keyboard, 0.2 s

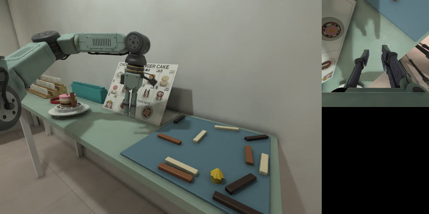R -115 199 553, -15 99 1, -5 0 -100, 34. Base. Camera 295, 1 32 95, 100 -2 0

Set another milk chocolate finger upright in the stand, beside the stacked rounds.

> d46 f12 s25 e9 j1
